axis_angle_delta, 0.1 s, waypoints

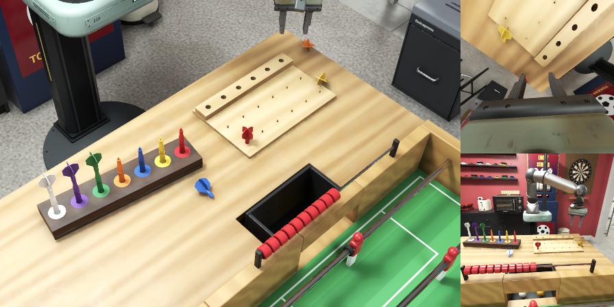R 556 282 118, -6 4 -100, -67 -74 1, 47. Base. Camera 1377 -716 1130, -47 45 -76, 68 73 1

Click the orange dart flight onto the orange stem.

position: -0.5 7.1 -4.5; rotation: 0.07 -0.09 0.99 5.7
base: 0.0 -0.1 0.0
